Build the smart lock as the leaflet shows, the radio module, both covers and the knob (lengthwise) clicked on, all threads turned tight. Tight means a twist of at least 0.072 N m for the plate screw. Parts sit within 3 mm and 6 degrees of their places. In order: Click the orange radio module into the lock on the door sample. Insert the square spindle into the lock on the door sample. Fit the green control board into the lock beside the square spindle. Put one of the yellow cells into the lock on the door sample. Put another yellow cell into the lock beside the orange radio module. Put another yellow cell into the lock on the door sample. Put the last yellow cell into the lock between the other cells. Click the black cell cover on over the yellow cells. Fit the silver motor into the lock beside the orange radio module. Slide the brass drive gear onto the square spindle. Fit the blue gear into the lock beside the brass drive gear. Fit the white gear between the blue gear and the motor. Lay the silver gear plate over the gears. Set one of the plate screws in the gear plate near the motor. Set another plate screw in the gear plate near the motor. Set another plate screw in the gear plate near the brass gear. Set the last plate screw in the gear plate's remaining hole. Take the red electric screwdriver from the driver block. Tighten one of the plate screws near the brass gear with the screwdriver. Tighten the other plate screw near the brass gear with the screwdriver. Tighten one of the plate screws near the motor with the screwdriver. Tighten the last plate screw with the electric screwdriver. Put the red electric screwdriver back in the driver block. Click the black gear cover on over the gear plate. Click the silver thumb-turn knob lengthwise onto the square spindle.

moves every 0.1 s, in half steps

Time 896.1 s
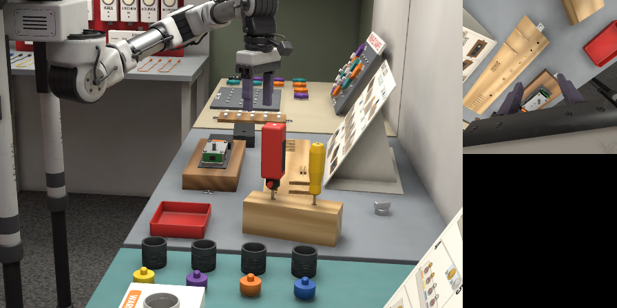C517 R514586629500600500438500421065e466547703

R494538609502520500500e425518558
R494538609500520500505e430536553
R494538609500520500500e425524546
R494536611502520500500e423506538
R494534611502522500500e428514533
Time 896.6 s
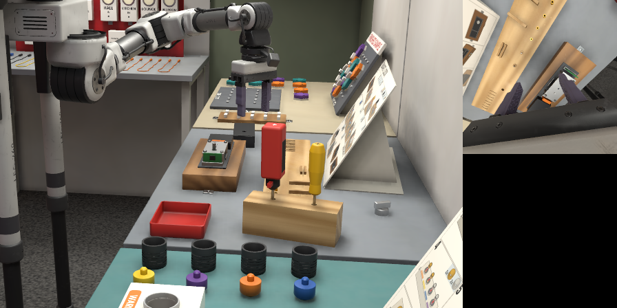C517 R512596657500600500425500434070e445552716

R494536611502522500500e435530530
R496536611502522500500e442536525
R496536611502524500503e445536522
R494536611500526500500e450534516
R494536609502526500504e454530513
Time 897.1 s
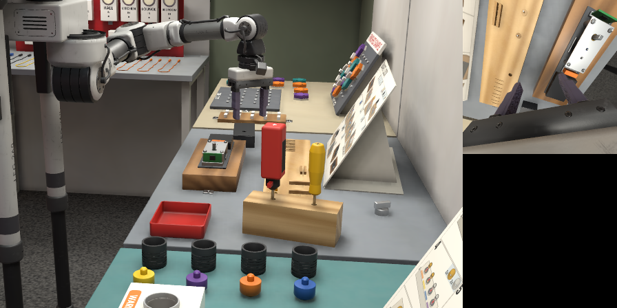C517 R511605687500600499412500452070e429561723

R495534607502524500500e459526510
R494530601502524500500e466522507
R496524583502520500500e479514504
R498518561502516500500
R499514545500512500500
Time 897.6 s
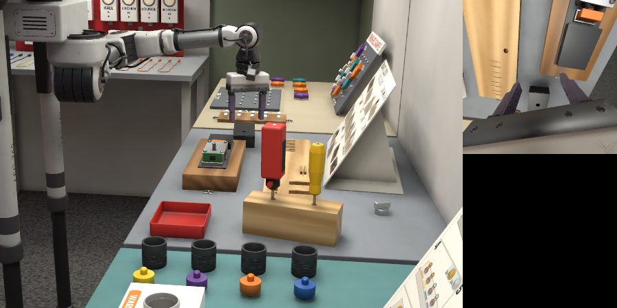C517 R510612710500600500405500470074e422566725

R499512536500508500500
R499510535502508500500
R500510533502508500500
R498510532500508500500
R498510532500508500503
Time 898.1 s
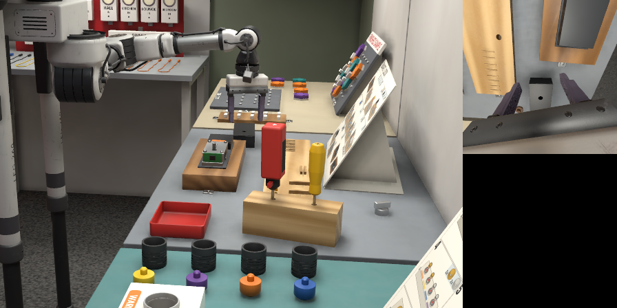C517 R510615719500600500403500477074e421568725

R499510535500510500500
R499510535500510500500e494502501
R499510535500508500500e496498499
R497510534502508500500
R498512532502508500500
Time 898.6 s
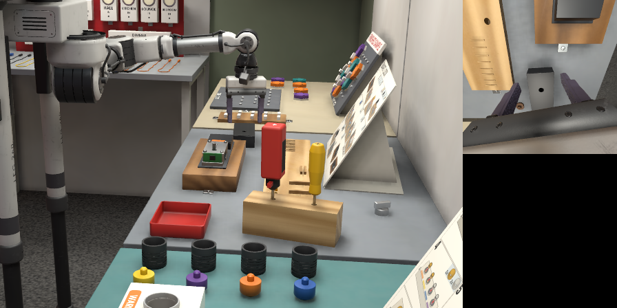C517 R509619729499600500401499486077e420570725

R499508535500508498500
R497512534500508500500
R499512535500508500500
R500512533500508500500
R500510533500510500500
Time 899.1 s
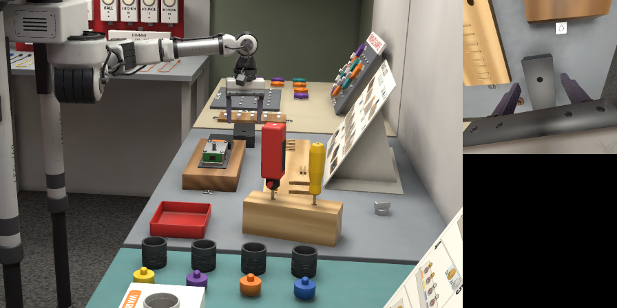C517 R509621738500600500400500494077e420571725

R498510532500510500500e502500502
R498512532500508500500e502500502
R498512530502506500500e504502501
R499512526502506500500e504504501
R501506516
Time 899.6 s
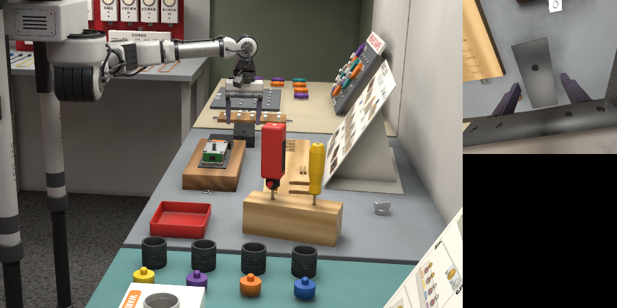C517 R509624746500600500400500501077e421572725

R499502506500502500500
hold
R500500500
R502502500
R504510499
R507520495
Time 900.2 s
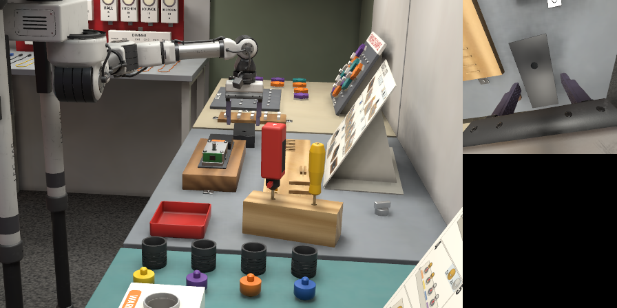C517 R509625747500600500400500502077e422573725

R507528495
R504532499
R500532500
R498526500
R500516500
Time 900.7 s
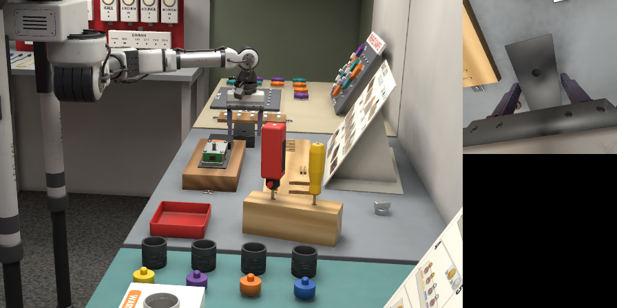C517 R510633746500600500400500502077e422577725

R500506500
hold
R500500500500500500460
R500500500500500500460
R500500500500500500460
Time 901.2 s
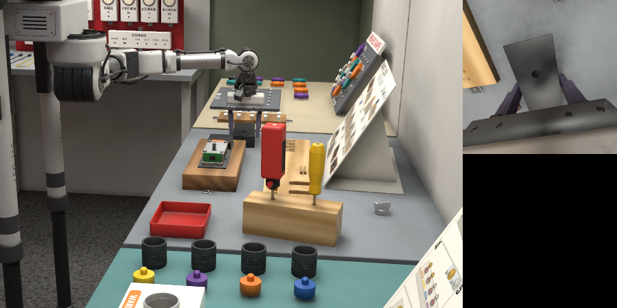C517 R510634746500600500400500502068e423577725

R500500500500500500460
R500500500500500500490
R500500500500500500490
R500500500500500500490
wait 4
R500482498
R499462494e496472501
R493438472
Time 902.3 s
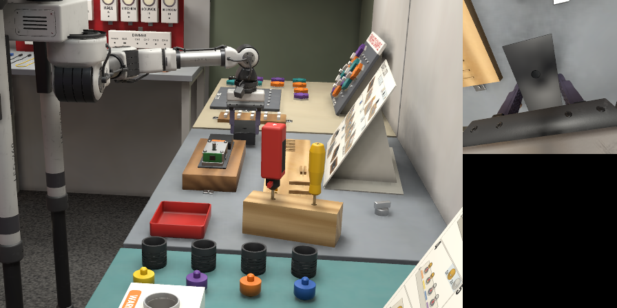C517 R510630745500600500400500502063e422575725

R486424446500502500500
R480430416
R476444395e467478502
R473456382498502500500e473480501
R470462376e478478500
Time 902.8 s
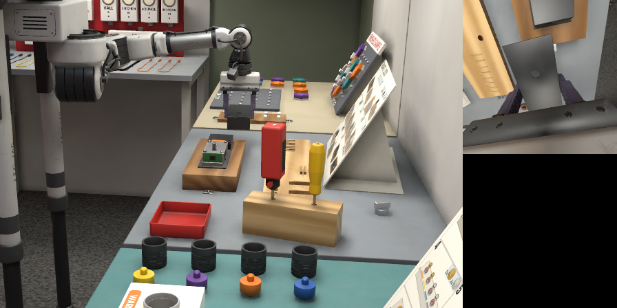C517 R505614723500600501400500503063e415568725

R470466374498504500500e486482499
R470468374e500482498
R470468374498502502500e511484498
R471468372498502502500e517476497
R471472372498504500500e523476496
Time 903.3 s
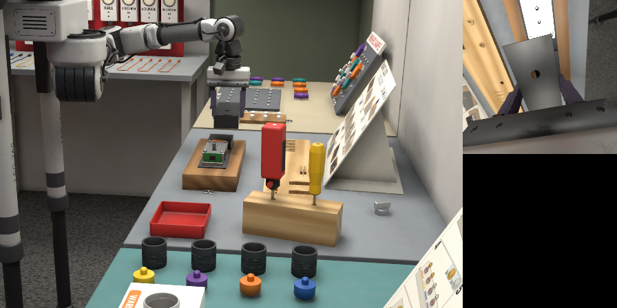C517 R496605690500600501400500506063e414562725

R472482374498504500500e536480495
R473514389e538492495
R479542410498502502500
R489550445
R495542475
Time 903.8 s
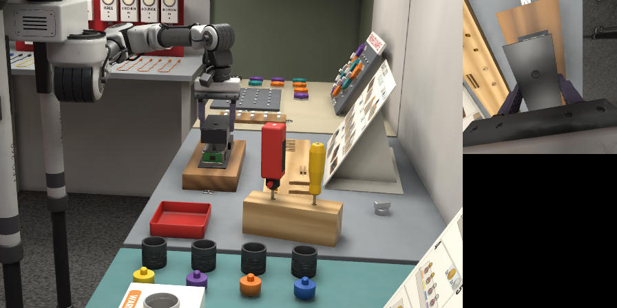C517 R490610665500600500400500508063e423561724

R499526494
hold
hold
hold
R498514500
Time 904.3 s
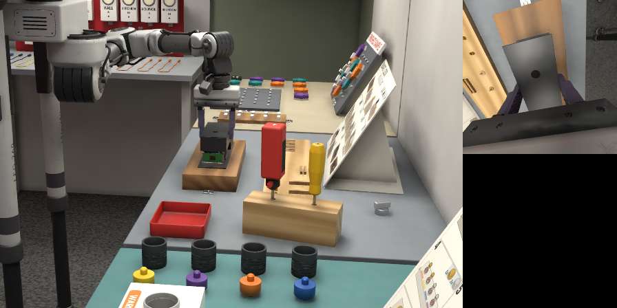C517 R490613664500600500400500508063e423564724

R498528500
R498536502
R498534502
R498524500e496504501
R500512500e500500500
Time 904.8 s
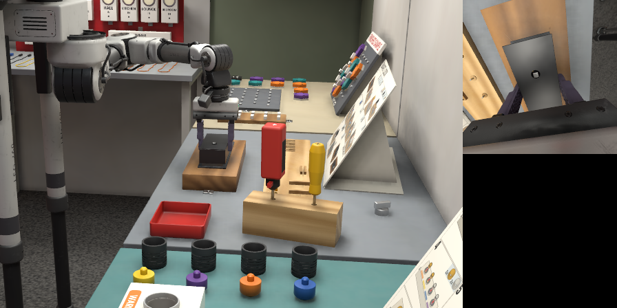C517 R489621664500600500400500508063e422567725

R500504500
hold
hold
hold
R500510500
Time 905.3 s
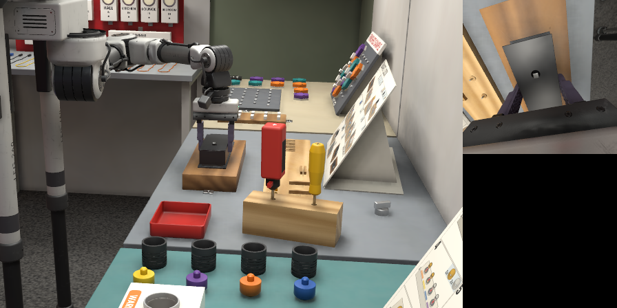C517 R489622664500600500400500508063e422568725

R500518500
R500518500
R500518500
hold
R500516500
R500508500
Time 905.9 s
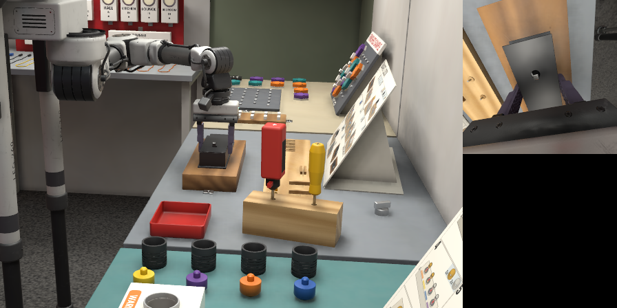C517 R489623664499600500400499508063e423568725

R500498500
R500496500
hold
hold
R500498500500500500500
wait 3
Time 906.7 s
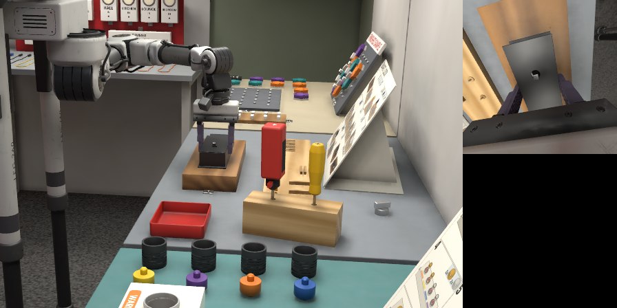C517 R489623664499600501400499508063e423568725

R500500500
hold
hold
hold
R500500500500500500510
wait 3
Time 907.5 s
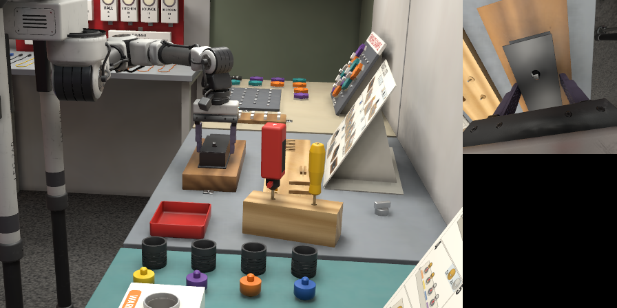C517 R490623664499600500400499508073e423568725

R500496500
R500480500
R502458498498502498500
R514434491498506498500
R533422478500510500493e547458489
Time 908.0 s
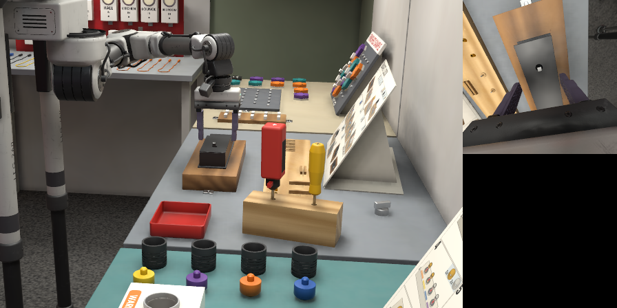C517 R491612663501600500401501511073e424565724

R562436457502520502500e588458479
R587458440500530500487e613468466
R601480433500536500500e624480453
R604494429500536500494e621494447
R606500427500536500500e617498438
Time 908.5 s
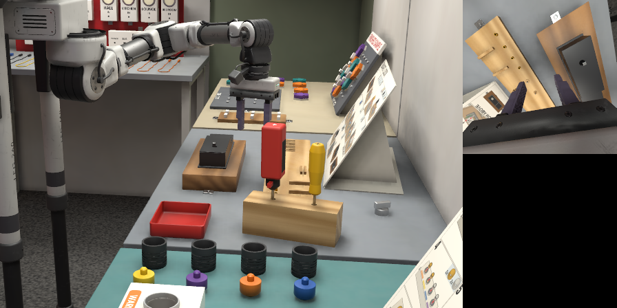C517 R513604649499600500406499535054e452558714

R608502428500536498495e608500432
R608502430500536498500e601502424
R608500430500538498494e591502420
R608502428500538498500e587502411
R608502428500536498494e580504406
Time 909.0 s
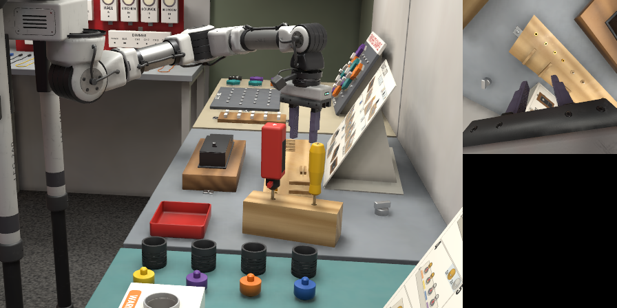C517 R544604627499600500426499567037e479558693

R608502430500536498500e573500398
R608502430500538498494
R608504430500538498500
R606512431500536498496
R598532438501532496500
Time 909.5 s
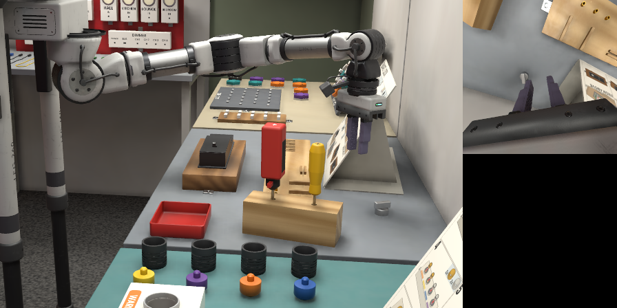C517 R572605608499600499452500588027e497559662

R586552446503528496500
R563576460502522498500
R542590474500516498500e508536428
R524580491
R510556500501502496497
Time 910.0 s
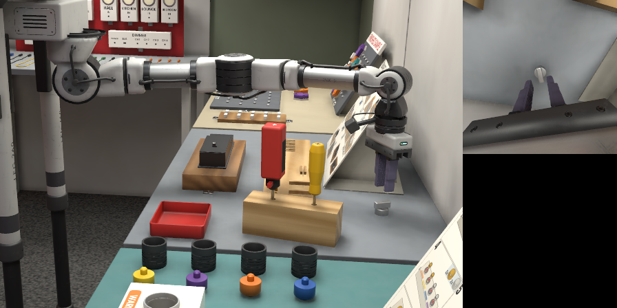C517 R584623600499600500465500594027e502567637

R504530503
hold
hold
hold
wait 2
R498514500500502500500
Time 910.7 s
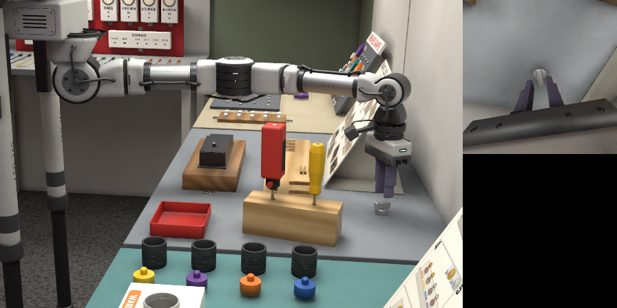C517 R584626600501600500465500594024e502569638

R498526500
R498534500
R500530498
R500520500
R500506500
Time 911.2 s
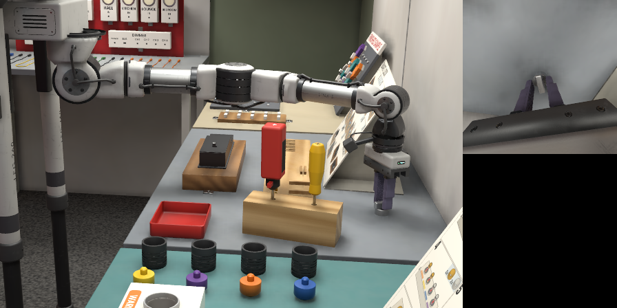C517 R584633600500600500466500594024e502573638

hold
R500498500500500500476
R500500500
hold
hold
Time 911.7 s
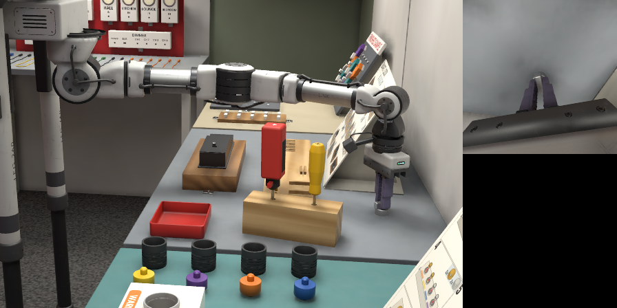C517 R584633600501600500466500594011e502573638

hold
hold
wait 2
R500484500
R495464503500498500500
R474440515500492500500
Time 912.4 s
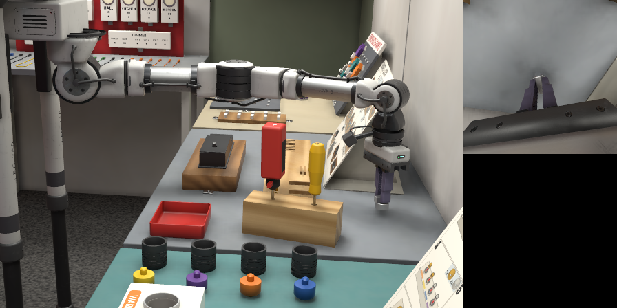C517 R583628601501600500465500594010e502571639

R451430529500484502500e491462588
R428436545500474502500e479466616
R410450553500468502500e466472628
R398462561498466502500e453480633
R391470564498464502500e444486625
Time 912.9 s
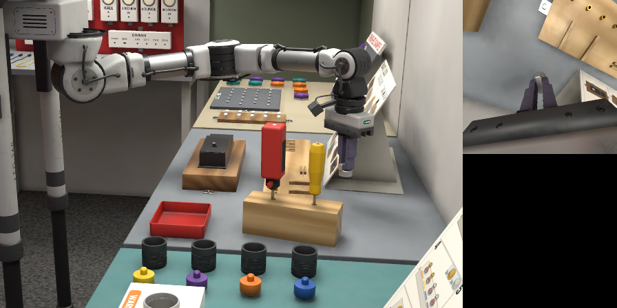C517 R561614614501600500442501582010e495563670

R391474566500462502500e439484612
R391474564500462502500e435488601
R389474565499462504500e428490596
R389474565499462504500e421486590
R389474565500460502500e414484585
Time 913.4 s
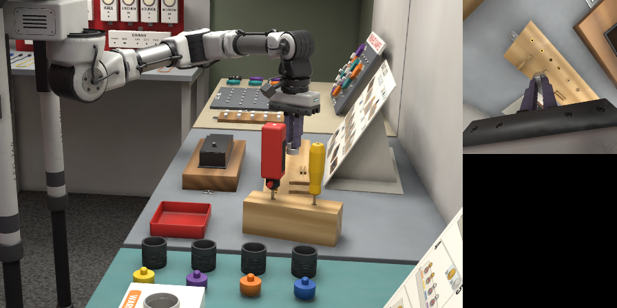C517 R535608630501600500420500560010e476560697

R389474563500460502500e409484578
R389474565500462502500e402486572
R391474566500462502500e397488565
R391478566500462502500e391488558
R394486562497464504500e386496551
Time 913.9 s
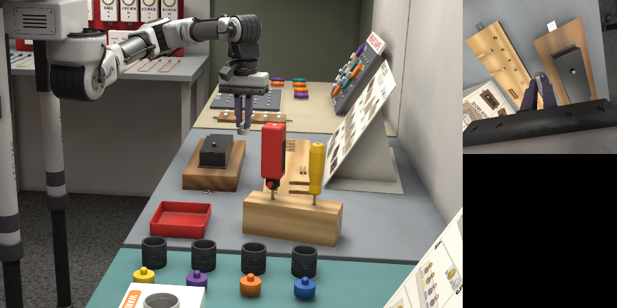C517 R504601649501600501403501525010e449556716

R403508556497468504500e389510543
R419530549500472502500e402520533
R449540531500482502500
R477538514500492502500
R493524503
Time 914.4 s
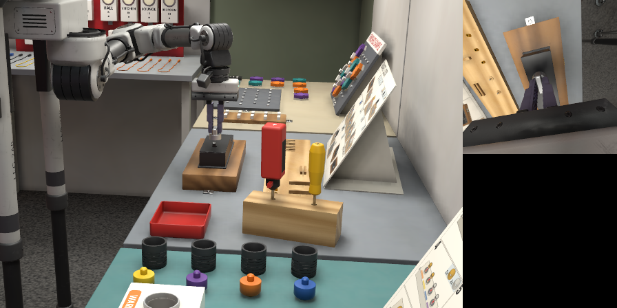C517 R489608657500600500400500508010e429561723

R498508500
R500500500
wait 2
R500504502500498500500
R499508504
R499510504
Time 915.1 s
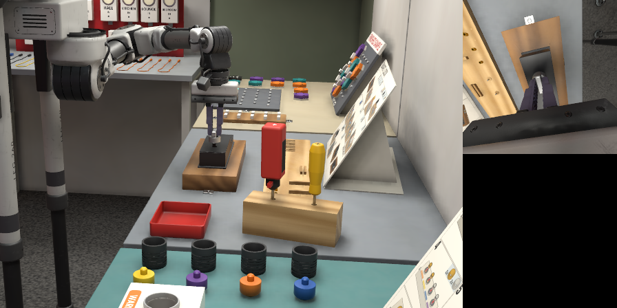C517 R489610658500600500400500507010e428562723

R500510502
hold
hold
hold
R500512500
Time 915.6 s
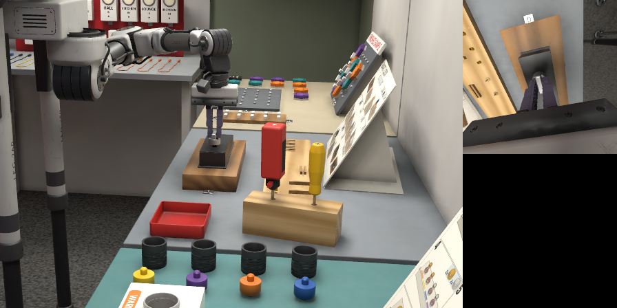C517 R489611658500600500400500507010e428563724

R500524500
R500522500
R500518500
hold
R500516502
R500508502
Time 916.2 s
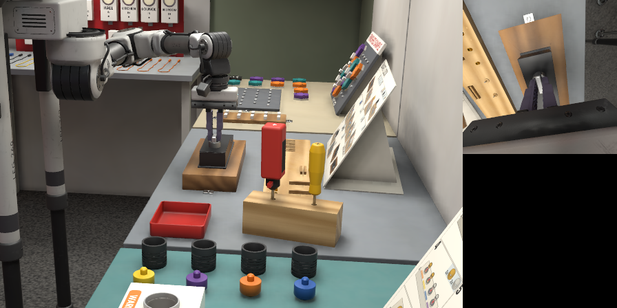C517 R489613658500600500400500507010e428564724

R500500502e496490499
R500498500e498492500
hold
hold
R500498502500500500510
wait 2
